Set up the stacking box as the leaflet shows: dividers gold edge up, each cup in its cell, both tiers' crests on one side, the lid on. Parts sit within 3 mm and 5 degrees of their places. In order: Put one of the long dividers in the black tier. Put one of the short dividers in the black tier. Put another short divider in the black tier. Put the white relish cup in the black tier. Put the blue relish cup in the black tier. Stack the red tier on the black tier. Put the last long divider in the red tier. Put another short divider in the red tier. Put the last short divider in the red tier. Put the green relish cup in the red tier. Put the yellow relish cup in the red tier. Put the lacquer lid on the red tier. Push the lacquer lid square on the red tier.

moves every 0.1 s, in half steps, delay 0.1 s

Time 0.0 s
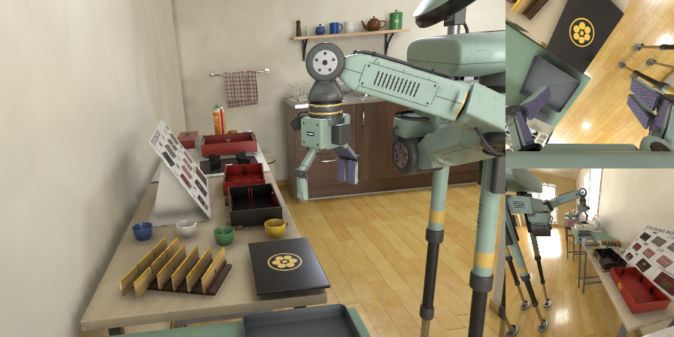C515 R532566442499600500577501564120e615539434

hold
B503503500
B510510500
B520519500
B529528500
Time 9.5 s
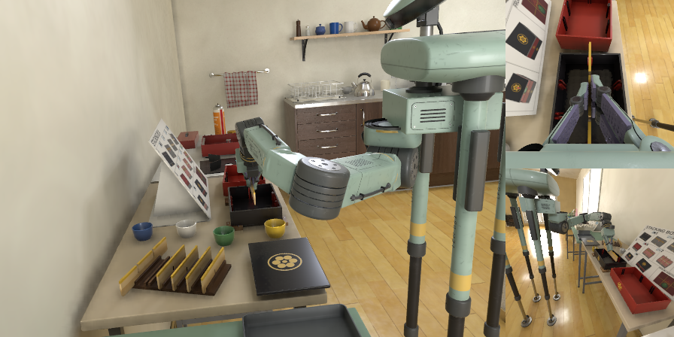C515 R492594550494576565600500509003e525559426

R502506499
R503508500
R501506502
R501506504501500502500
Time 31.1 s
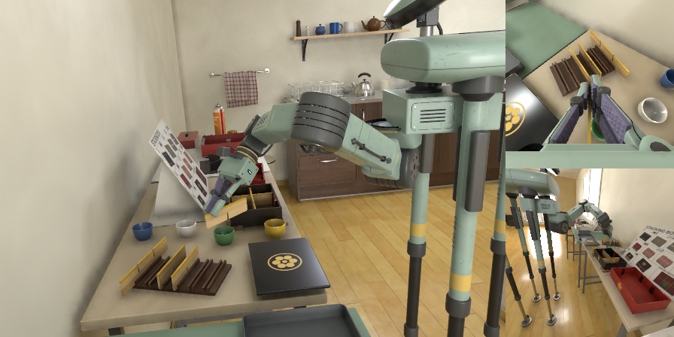C515 R470590489445566448432500573003e528531435

R523502599502540499500
R524500600502540499500
R526500599502538499500
R524502598503538498500e455532529
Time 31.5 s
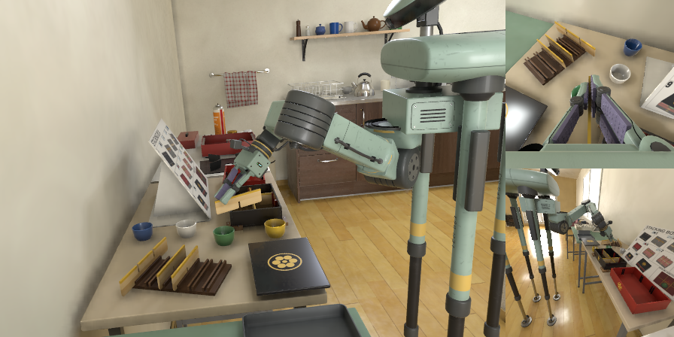C515 R475590510434567466455501589003e522530441

R524502598502540496500e453540530
R524504593502538499500
R522506587502532499500
R521512576502526499500
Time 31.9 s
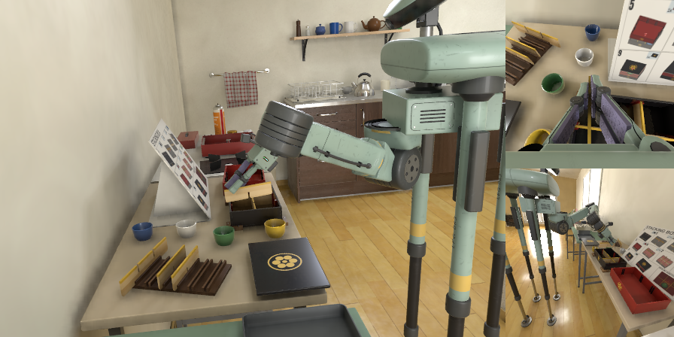C515 R481590530428568486481500598003e513535449

R514520551502516499500
R506524525
R501516509
hold
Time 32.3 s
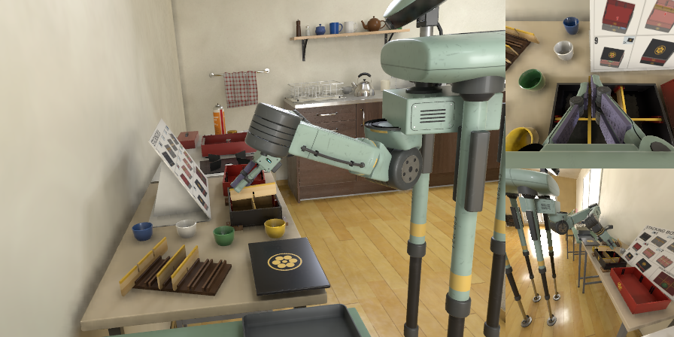C515 R483594539427568493491500600003e507537457

hold
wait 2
R500502500
R500506500
R497508500
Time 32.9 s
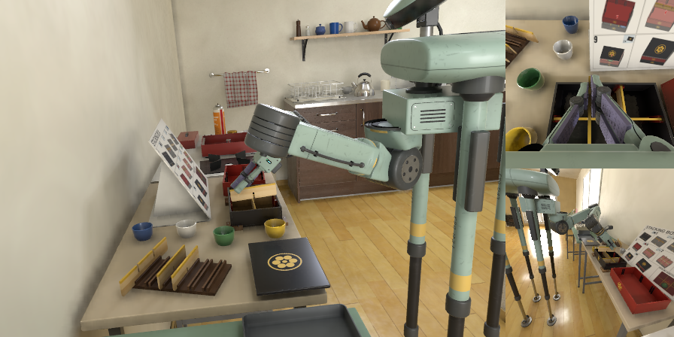C515 R483594540427568494491500600003e507537457

R497508500
R496508498498500501500
R494506499
R497506500500500503500
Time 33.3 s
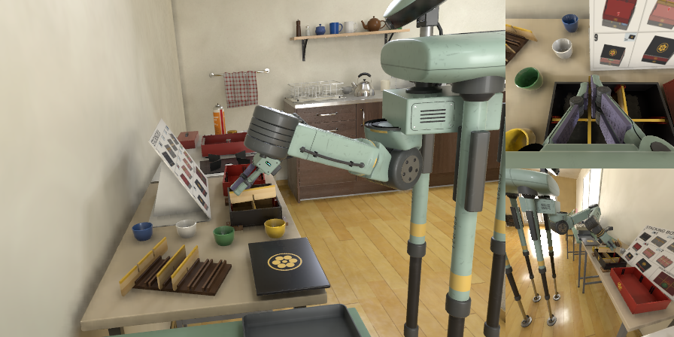C515 R483596539427568493491500600003e506538457

R500508500
R503510500501500504500
R503512500499500506500
R503516500499500506500
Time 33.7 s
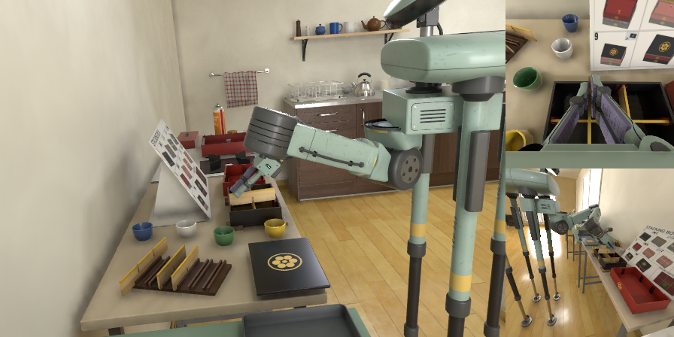C515 R483598539426567493491500600003e506538458

R503522500
R503524500500500503500
R503524500e494502512
R502522499
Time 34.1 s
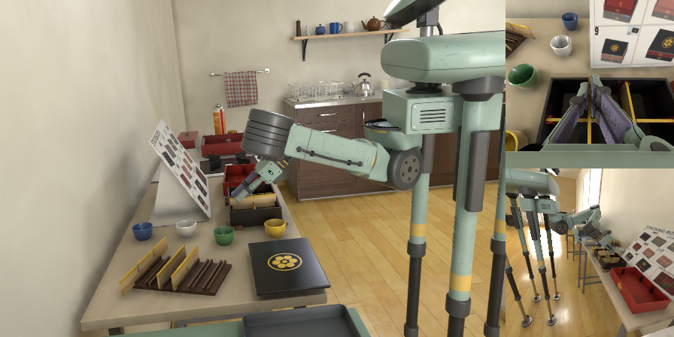C515 R483602540424564493491500600003e504540460

R500520500
R500514500
R500508500500500500510
hold
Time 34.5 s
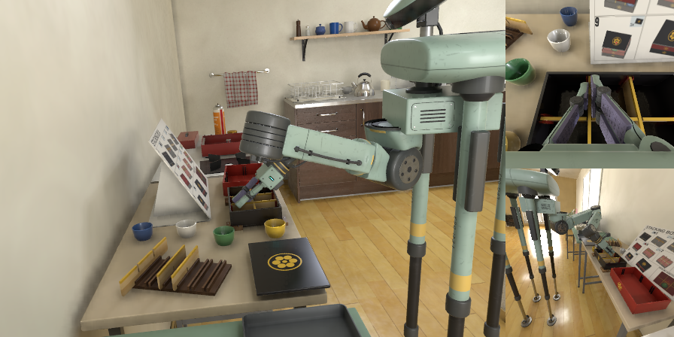C515 R483606540423564493491500600003e503541462

R500502500
hold
hold
hold
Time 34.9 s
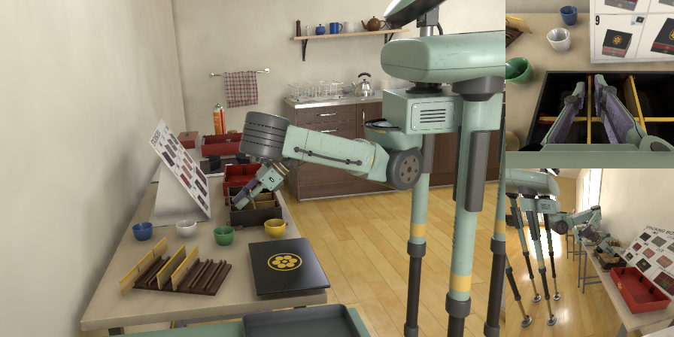C515 R483607539423564493491500600016e503541462

R500480500
R500460500500500500484
R495444496500500497500
R484440491500500493500
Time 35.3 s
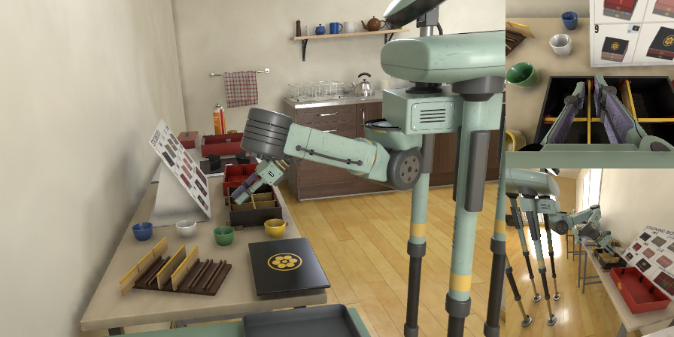C515 R483601539423564493491500600014e504539461

R466456480502500482500
R450474467504500471500
R442492460505500462500
R440496459504500461500
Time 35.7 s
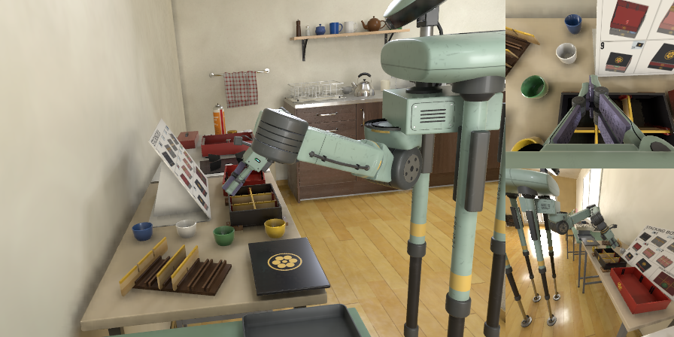C515 R475593534435576494491500600000e510539450

R440500459504500461500
R440502459504500461500e505524479
R440504459505500462500
R440504459504500463500
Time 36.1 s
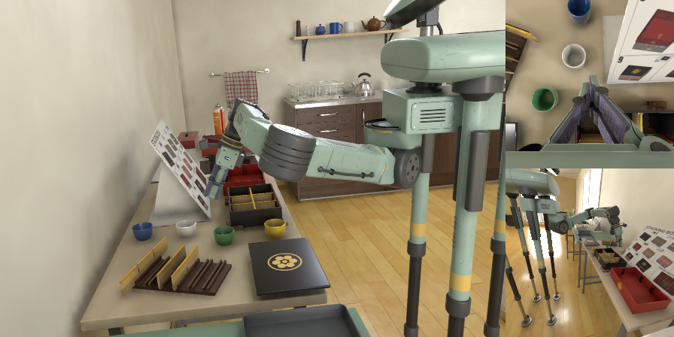C515 R463593526460592496491500600000e513545442

R441506461502500462500
R442510462502500462500
R449516465503500466500
R457522469502500472500e476516529
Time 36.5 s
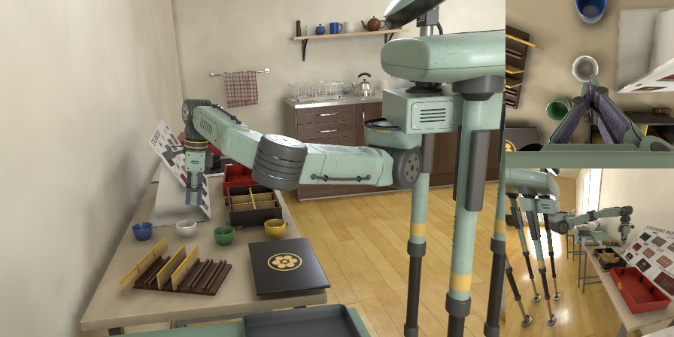C515 R450595517488599499491500600000e509551445

R472526481502500482500e487512516
R486528490501500492500
R495520496
R497506500498500501500
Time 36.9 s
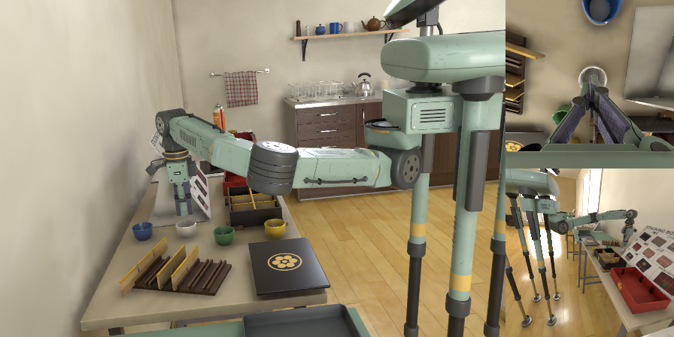C515 R445600514500600500491500600000e506554449

hold
hold
hold
R500512500
R500524500
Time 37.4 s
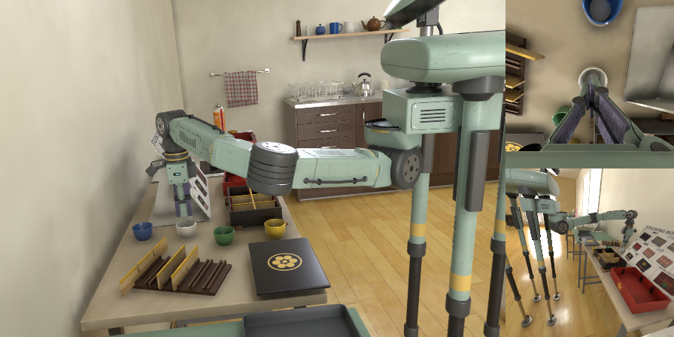C515 R445601514500600500491500600000e506555449

R502534499
R502536499
R500532500
R498522501500500500520
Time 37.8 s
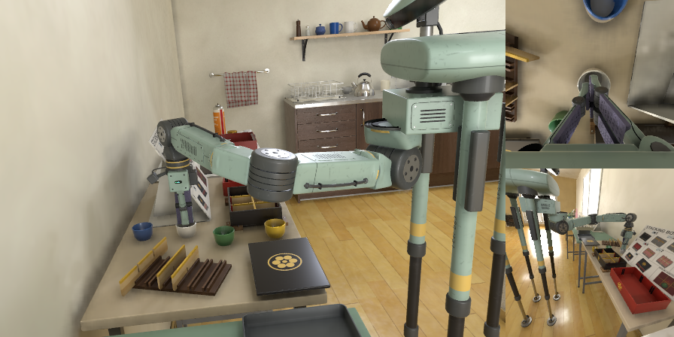C515 R445607514500600500491500600000e505558448

R500514500
hold
hold
hold
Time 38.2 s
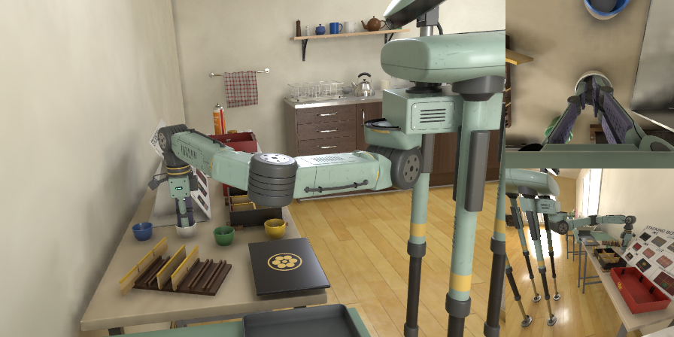C515 R445610514500600500491500600011e505560448

hold
hold
hold
R500484500e501486502
R500466500e501478504
